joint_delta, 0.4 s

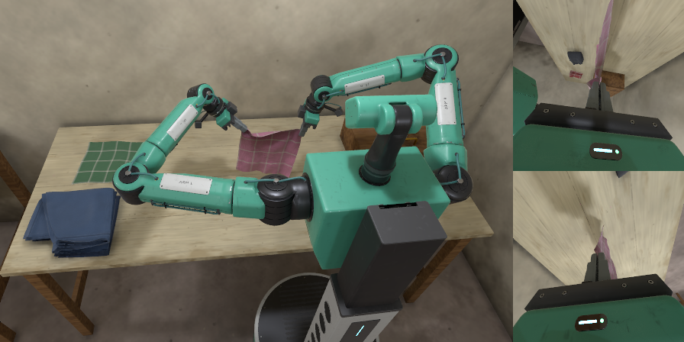R joints 118 13 -108 107 -69 61 7, 483 70 281, 6 19 -98, -98 18 -2, 2. L joints 81 78 -70 114 -52 75 -55, 484 298 319, 0 -69 -72, 100 0 0, 2. Torso joints 629. Base. Camera -503 401 1169, 67 -11 -74, -12 -99 3

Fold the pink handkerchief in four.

R502480528459552591381501 L472521493506511476460499 B500500500
